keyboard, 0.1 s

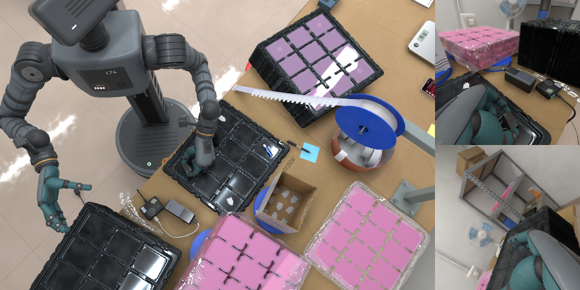R -362 844 84, 89 3 -45, -45 5 -89, 96, tips 15 -12 123, 21 106 124, 4 106 125, -13 107 122, -28 104 102. L -99 1074 243, -57 78 -25, -41 -1 91, 16, tips 16 -26 124, 16 -69 125, 7 -45 62, -10 -43 56, -22 -42 51. Camera 1116, 0 96 29, 100 0 0

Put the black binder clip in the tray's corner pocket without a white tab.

L> a4 f7 e1 x15
